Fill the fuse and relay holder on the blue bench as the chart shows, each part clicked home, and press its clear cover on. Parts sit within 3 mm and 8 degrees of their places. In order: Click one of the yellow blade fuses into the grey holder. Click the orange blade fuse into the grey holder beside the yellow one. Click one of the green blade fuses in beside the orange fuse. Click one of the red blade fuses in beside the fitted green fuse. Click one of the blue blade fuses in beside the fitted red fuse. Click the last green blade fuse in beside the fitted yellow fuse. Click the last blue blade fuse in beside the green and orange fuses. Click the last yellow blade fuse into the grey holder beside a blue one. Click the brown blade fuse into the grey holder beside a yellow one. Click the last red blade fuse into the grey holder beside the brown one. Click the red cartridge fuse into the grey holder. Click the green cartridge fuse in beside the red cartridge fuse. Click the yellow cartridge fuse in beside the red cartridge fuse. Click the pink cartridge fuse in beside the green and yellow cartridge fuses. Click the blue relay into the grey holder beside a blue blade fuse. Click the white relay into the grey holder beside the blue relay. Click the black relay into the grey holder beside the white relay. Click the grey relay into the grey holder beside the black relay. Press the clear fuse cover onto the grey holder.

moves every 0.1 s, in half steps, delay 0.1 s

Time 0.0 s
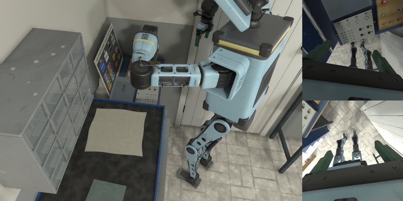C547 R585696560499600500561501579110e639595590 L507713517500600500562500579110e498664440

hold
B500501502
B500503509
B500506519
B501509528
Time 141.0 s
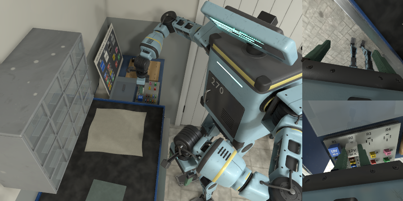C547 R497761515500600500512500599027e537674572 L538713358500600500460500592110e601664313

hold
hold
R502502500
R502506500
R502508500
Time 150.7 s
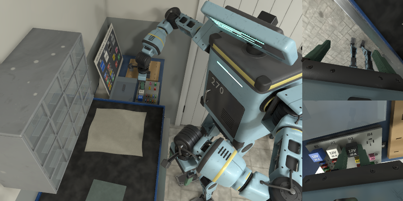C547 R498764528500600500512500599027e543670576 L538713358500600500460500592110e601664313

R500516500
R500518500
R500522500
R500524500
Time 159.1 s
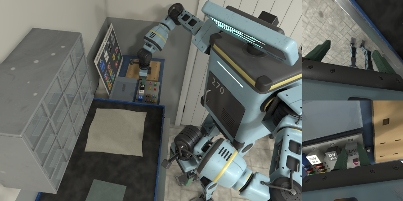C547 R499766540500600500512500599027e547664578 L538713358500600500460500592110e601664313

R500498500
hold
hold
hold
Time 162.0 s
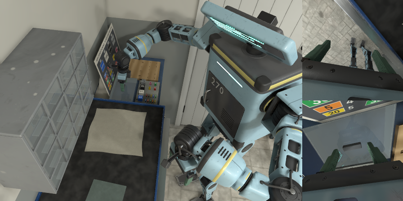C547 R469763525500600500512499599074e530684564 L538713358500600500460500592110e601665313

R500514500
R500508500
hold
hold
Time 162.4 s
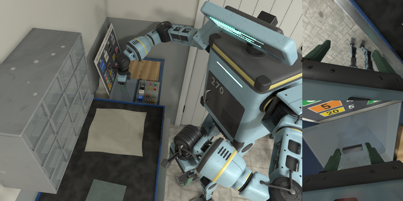C547 R469765525500600501512499599064e530685563 L538713358500600500460500592110e601664313

R500500500500500500460
R500500500500500500460
R500500500500500500460
R500500500500500500490
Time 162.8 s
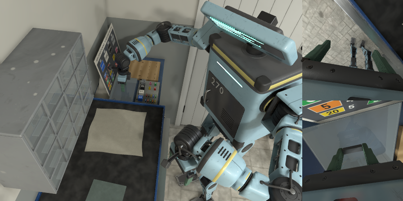C547 R469765525500600501512499599050e530685563 L538713358500600500460500592110e601664313

R500496500500500500490
R500480500500500500490
R500458500
R500436500
R502426500
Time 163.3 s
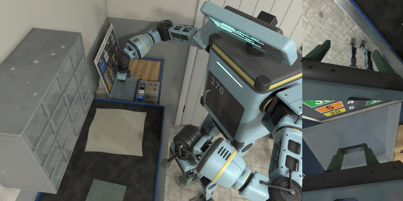C547 R469757525500600501512499599050e531682565 L538713358500600500460500592110e601664313

R520432499
R542450496
R564470495
R578486492
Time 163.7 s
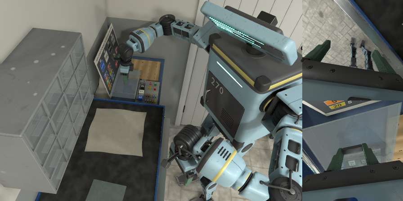C547 R477746524500600501512499599050e536675570 L537713358500600500460500592110e601664313

R586496492
R586498490
R586500490
R584506492498500498500
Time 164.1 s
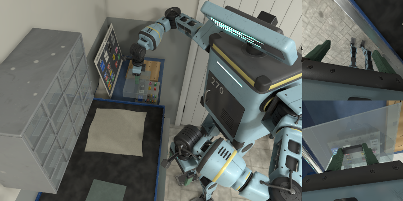C547 R495745522500600501512499599050e543667576 L538713358500600500460500592110e601665313

R570518493
R556530495
R532536498
R512534499
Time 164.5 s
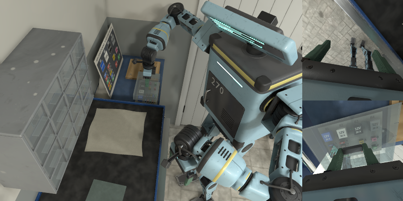C547 R507751521500600500512500599050e546664578 L538713358500600500460500592110e601665313

R500520498
R498506500
R500500500
hold
hold
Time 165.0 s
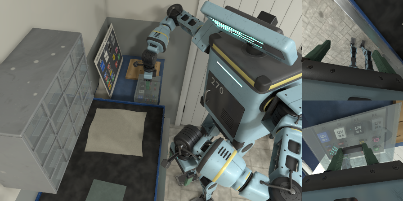C547 R507754520500600500512500599050e545665578 L538713358500600500460500592110e601664313

hold
R500498500500498500500
hold
R500502500
R500508500
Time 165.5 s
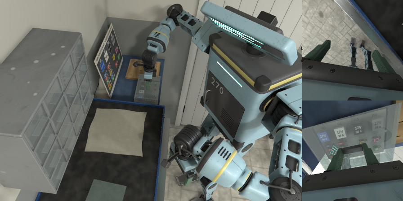C547 R507754520500600500511500599050e545666578 L538713358500600500460500592110e601664313

R502514500
R502514500
R500512500
R500512500
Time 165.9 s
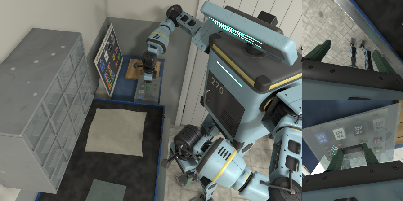C547 R507757520500600500511500599050e545667577 L538713358500600500460500592110e601664313

R500514500
R500514500
R500514500
R500520500
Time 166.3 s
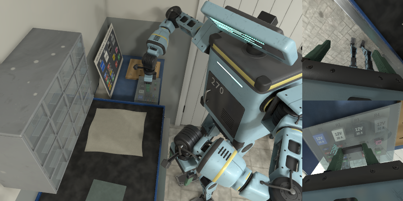C547 R507759520500600501511499599050e544668577 L538713358500600500460500592110e601664313

R500526500
R500530502
R500530502
R500528502
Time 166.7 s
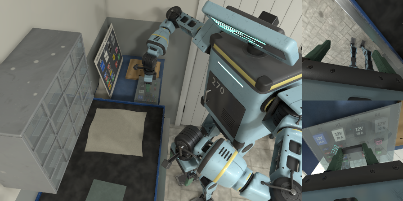C547 R507759520500600501511499599050e544669577 L538713358500600500460500592110e601665313

R500520502
R500510502
R500502502
R500498502
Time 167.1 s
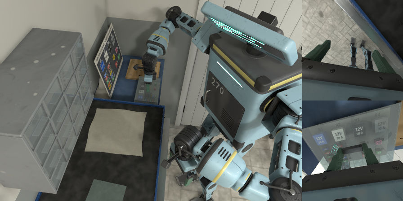C547 R507760520500600501511499599050e544668577 L538714358500600500460500592110e601665313

R500496502
hold
hold
hold
R500498500500500500500
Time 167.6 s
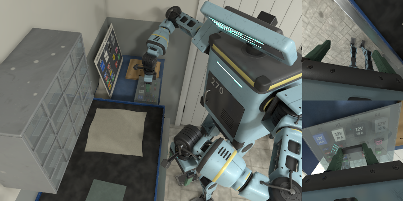C547 R507760520500600501511499599050e544668577 L538713358500600500460500592110e601664313

hold
hold
hold
R500500500500500500521
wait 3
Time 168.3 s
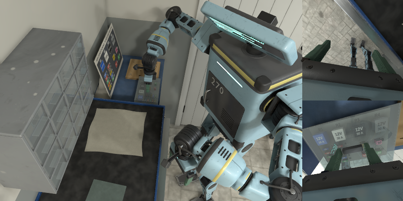C547 R507759520500600501511499599071e544668577 L538713358500600500460500592110e601664313

hold
R500484500
R502464500
R508438500
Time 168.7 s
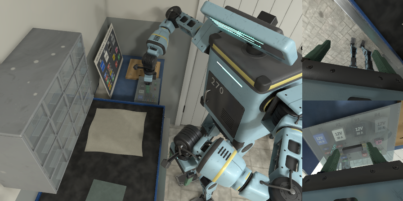C547 R507758520500600501511499599071e544668577 L538713358500600500460500592110e601665313

R520420499
R536418498
R550430496
R548452496
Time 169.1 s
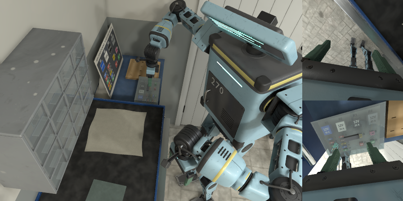C547 R513741520500600501511499599071e551655580 L538713358500600500460500592110e601664313

R536470496
R520486497
hold
hold
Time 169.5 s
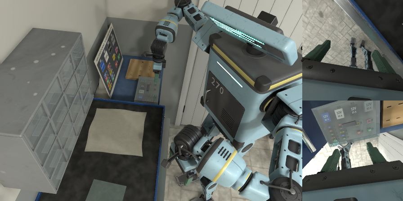C547 R519735519500600501511499599071e554652581 L538713358500600500460500592110e601665313

hold
hold
hold
hold
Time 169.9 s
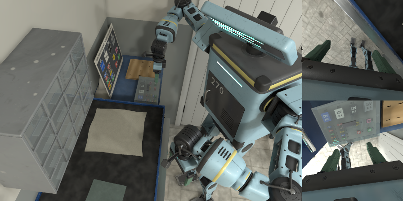C547 R519735519500600501511499599071e554652581 L538713358500600500460500592110e601664313

hold
hold
hold
hold
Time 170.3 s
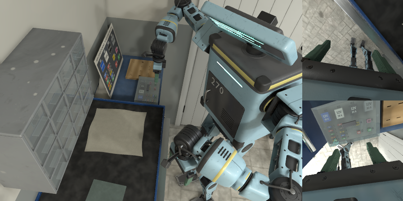C547 R519735519500600501511499599071e554652581 L538713358500600500460500592110e601664313

done
